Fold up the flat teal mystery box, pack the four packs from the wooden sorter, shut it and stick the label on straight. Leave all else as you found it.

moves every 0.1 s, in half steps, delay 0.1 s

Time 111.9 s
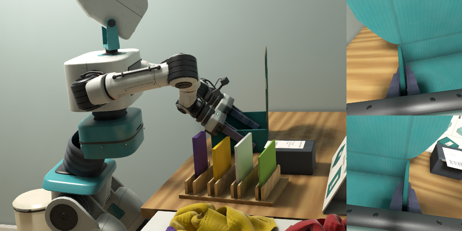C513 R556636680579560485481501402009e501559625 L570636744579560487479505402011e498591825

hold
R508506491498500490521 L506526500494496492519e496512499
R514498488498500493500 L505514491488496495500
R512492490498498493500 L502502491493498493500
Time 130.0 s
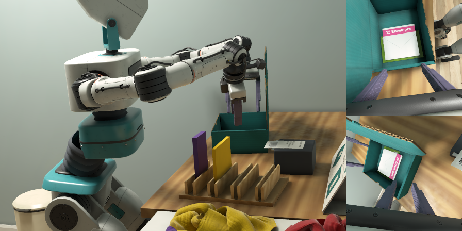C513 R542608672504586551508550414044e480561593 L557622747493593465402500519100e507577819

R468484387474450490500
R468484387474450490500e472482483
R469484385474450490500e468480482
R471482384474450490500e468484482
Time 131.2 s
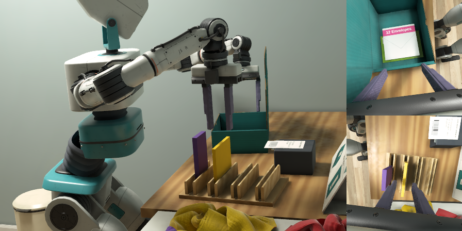C513 R523598603500600500590500456044e457557580 L557622747493593465402500519100e507577819

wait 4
R501500501
hold
hold
R499536501500498500482
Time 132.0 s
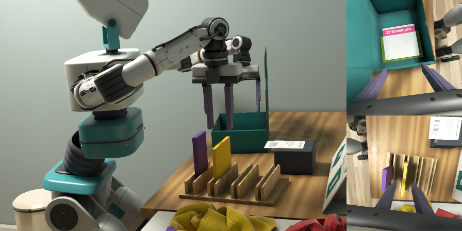C513 R523597603500600500590500456044e457557580 L557622747493593465402500519100e507577819

R499572501500496500500
R500578500
R501564501
R501540501
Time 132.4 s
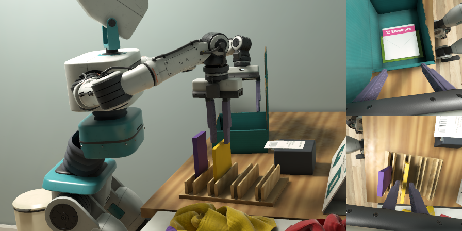C513 R523609603500600500591500458026e455561578 L557622747493593465402500519100e507577819

R500518500500500500474
R503506500
hold
hold
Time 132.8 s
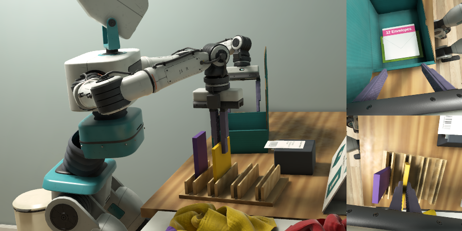C513 R523614603500600500591500458009e454563577 L557622747493593465402500519100e507577819

R500496500
R500460500
R505422507e510468509
R518414533504502498500
R531426561508508500500
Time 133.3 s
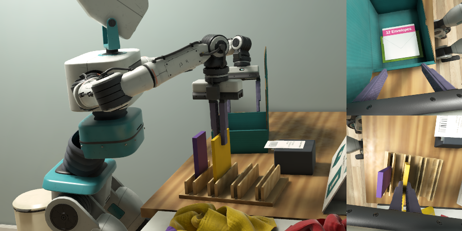C513 R523606604500600500591500458009e456560579 L557622747493593465402500519100e507577819

R538448589513522501500
R542466609514536502500
R537478610514548505500e551476539
R530484606514556505500e541478535
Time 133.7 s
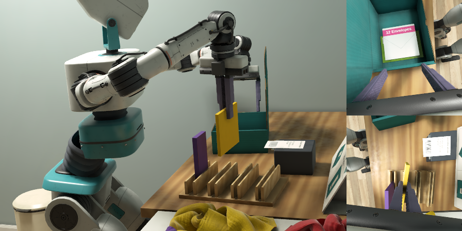C513 R531593622501600508582504444009e468553586 L557622747493593465402500519100e507577819

R527488601514558505500e535482532
R526488599513560506500e534484534
R527490604515560508500e534484537
R527492606517556508500e533486538
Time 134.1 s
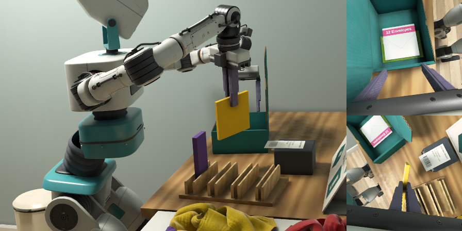C513 R537590645502598518550515415009e477549594 L557622747493593465402500519100e507577819

R526502605517546508500e531492537
R525510606519536506500
R523518611520528505500
R523524614523522505500
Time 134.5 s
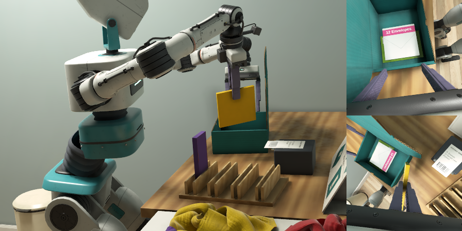C513 R542590669505596529516528405009e484547603 L557622747493593465402500519100e507577819

R523526614523518505500e531518534
R523524614524518503500e531516537
R522524615524518503500e530518538
R525526615523518505500e530522544
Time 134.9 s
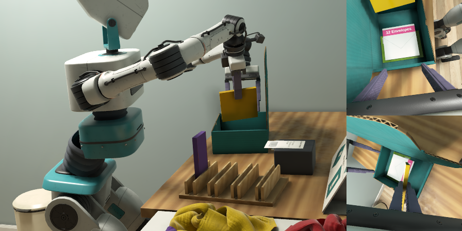C513 R547595694507590544500544410009e492550612 L557622747493593465402500519100e507577819

R525526615523520505500e530526547
R522524607521518503500e525526541
R514514564516510501500e512514522
R508506518506504500500e503504506
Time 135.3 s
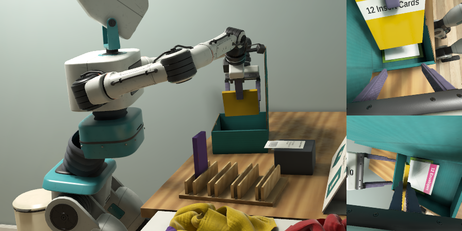C513 R552600719511582557486558420009e499555622 L557622747493593465402500519100e507577819

R504500498
hold
hold
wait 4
R504542498
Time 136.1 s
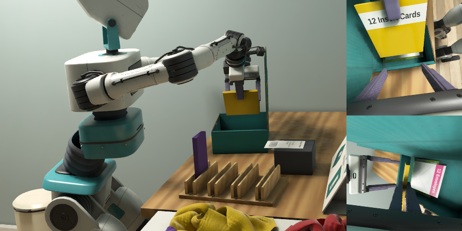C513 R553601722512580558485560421009e500555623 L557622747493593465402500519100e507577819

R507580498
R506584500
R501564501501500501517
R500536500
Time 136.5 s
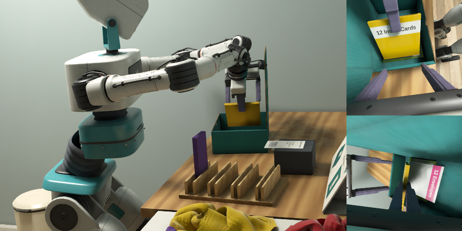C513 R553614722512580559485560421009e501562622 L557622747493593465402500519100e507577819

hold
R501506499
Re500490503
hold
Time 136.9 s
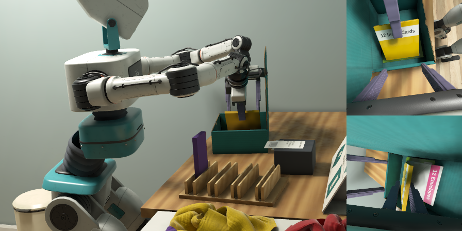C513 R553618721511580559484560422026e501565621 L557622747493593465402500519100e507577819

R503504497499500499524
R498524476
R494546454
R493556442
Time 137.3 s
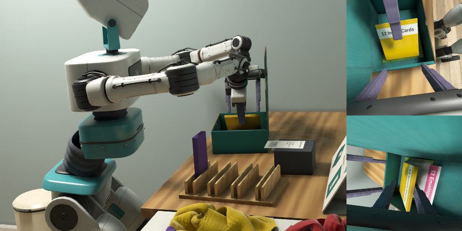C513 R553620719512580558485560421050e500565620 L557622747493593465402500519100e507577819

R490546442
R489496435
R487442428e462476444
R487418426500498500500e459462447
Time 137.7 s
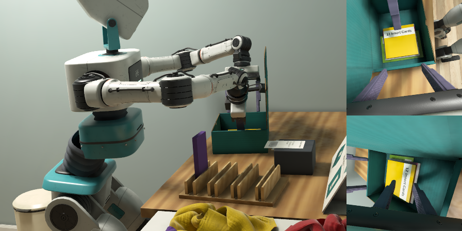C513 R550627706512580559485560421050e494570609 L557622747493593465402500519100e507577819

R482422424497494500497
R472434415491484498500
R462448405486470495500
R453464400480460492500
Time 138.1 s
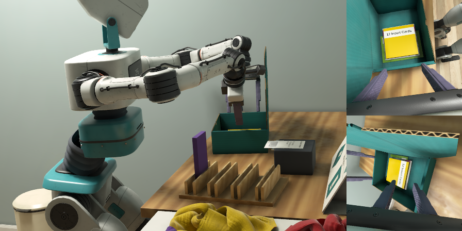C513 R546610688511581557490558419047e485563597 L557622747493593465402500519100e507577819

R450476397476454491500e465480473
R447480395476450491500e463478475
R449480393474450490500
R449478393474450490500
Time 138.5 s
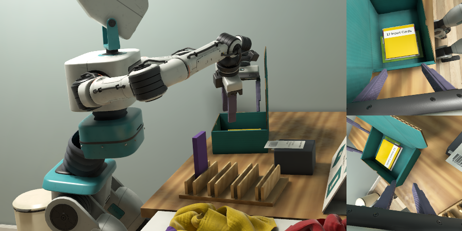C513 R535604665500589545522544413047e476559590 L557622747493593465402500519100e507577819

R450478392474450490500
R450478392474450490500
R450478392474450490500e454488477
R453478392474450490500e451490477
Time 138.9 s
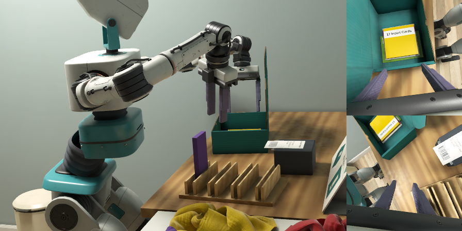C513 R523599642496596527557524421047e467558584 L557622747493593465402500519100e507577819

R453478392474452490500e448498477
R453478392473452491500e442498477
R457478399476454491500e440494480
R475486439484470496500
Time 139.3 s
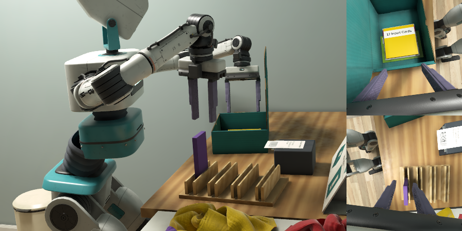C513 R512594618499600507583505445047e454557579 L557622747493593465402500519100e507577819

R492496479
hold
hold
hold
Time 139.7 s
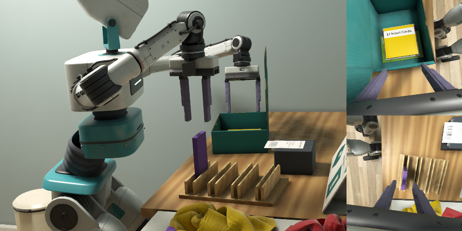C513 R509592610500600500590500456047e449556577 L557622747493593465402500519100e507577819

hold
R501500501
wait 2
R501536501500500500483
R503570500500498500500
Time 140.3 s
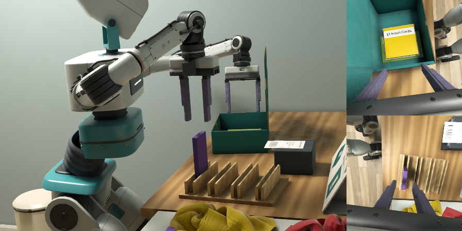C513 R509593610500600500590500456047e449556577 L557622747493593465402500519100e507577819

R501576499
R503564500
R503540500
R500518500500500500470
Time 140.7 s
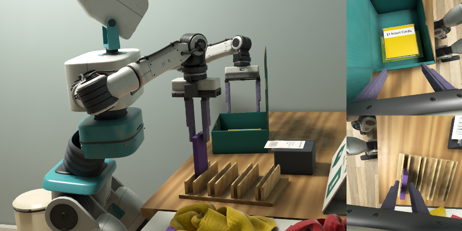C513 R509608610500600500590500457030e446562575 L557622747493593465402500519100e507577819

R500506500
hold
hold
R503496500
R503460500
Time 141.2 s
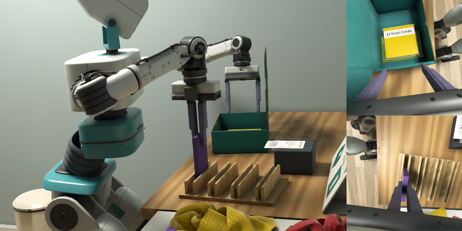C513 R509609610500600499590500457012e446563575 L557622747493593465402500519100e507577819

R506418505501502499500e517466511
R518408533508510500500
R537418563517518499500
R551434590523526499500
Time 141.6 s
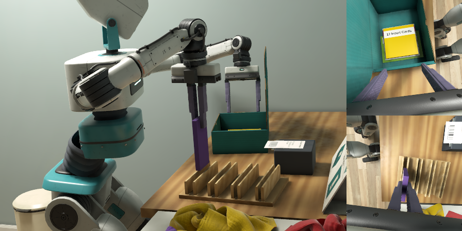C513 R510595613500600503589501454012e450557577 L557622747493593465402500519100e507577819

R557450606527532497500
R555468618530534500500e550474532
R552482624530536503500e547478532
R551492625527538506500e547488532
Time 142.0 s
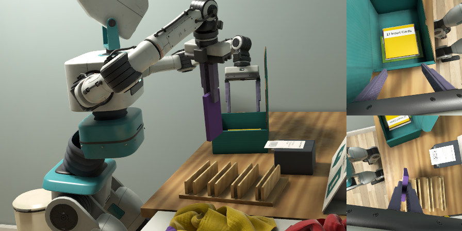C513 R522583635503598521576512436012e463550584 L557622747493593465402500519100e507577819

R548500625526540507500e545492533
R543508616524536509500e541496532
R539514603520532510500
R534520593516532512500
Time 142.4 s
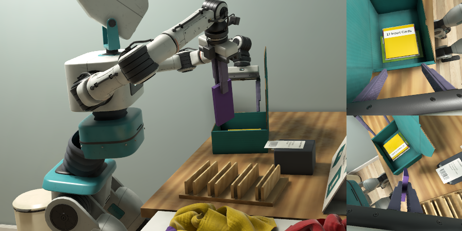C513 R532582662506592538554529421012e474547592 L557622747493593465402500519100e507577819

R532524589515532513500
R534526588515530513500e537502537
R534526588515528513500e537500539
R532524589515530513500e537502542
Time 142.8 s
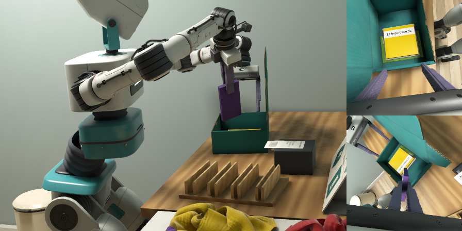C513 R539587683507588547530543415012e483547601 L557622747493593465402500519100e507577819

R534526588512530514500e534508542
R534526588512530514500e535508548
R535526589515530513500e532506548
R534524588515530513500
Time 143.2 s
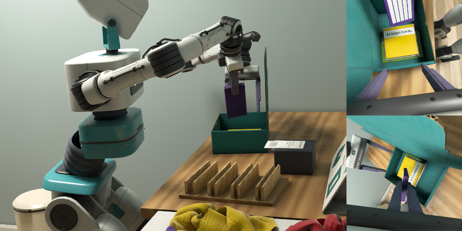C513 R546592703508584553505553415012e491548611 L557622747493593465402500519100e507577819

R532524581513528512500
R521516549507518507500
R509506514
R504502498
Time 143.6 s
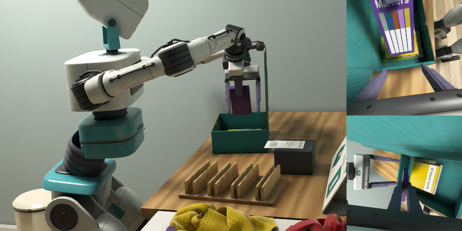C513 R552596719511580558485559421012e497550621 L557622747493593465402500519100e507577819

hold
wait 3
R503502500
hold
R501502499
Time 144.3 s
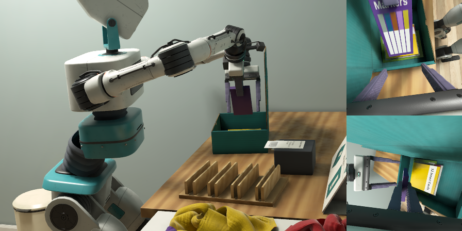C513 R552596719512580558485560421012e497550621 L557622747493593465402500519100e507577819

hold
hold
R503536497
R503568494501502499500e502524486
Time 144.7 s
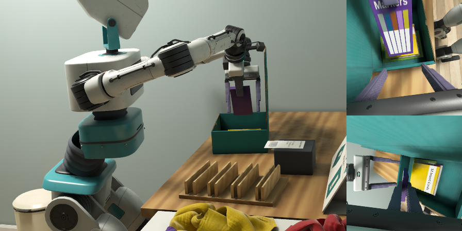C513 R552597718512580558485560421012e497550621 L557622747493593465402500519100e507577819

R501570496
R500552497500500500517
R501530499
hold
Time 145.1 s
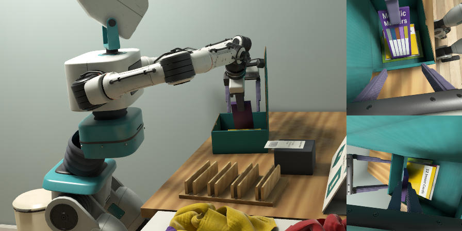C513 R552610718513580559485560422012e498555618 L557622747493593465402500519100e507577819

hold
R500506497500500500521
R497532473
R495562446
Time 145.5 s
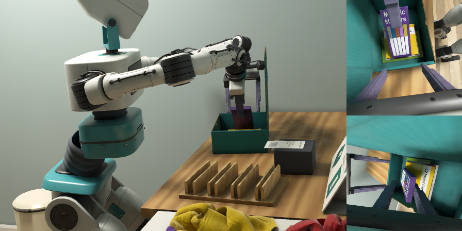C513 R552612716513580559485560422050e498556618 L557622747493593465402500519100e507577819

R493576434e479540449
R490566431500498503500e474532449
R488506427e468502452
R488442424
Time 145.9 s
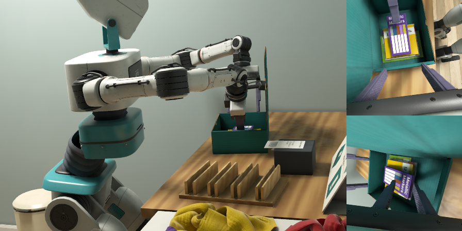C513 R549626702512580559485560422050e493564607 L557622747493593465402500519100e507577819

R487412426502502504500
R488412430506506511500
R490420442514514523500
R494430456523520534500
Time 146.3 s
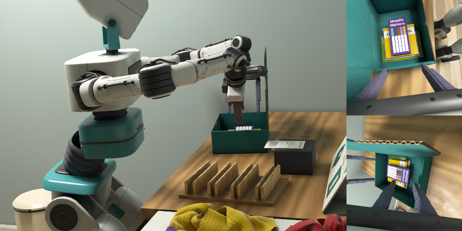C513 R547607686510578562478562425050e483560597 L557622747493593465402500519100e507577819

R497440468529524543500
R500446473533528547500e490508488
R503448479533528547500e485510487
R503448479532528545500e492530488
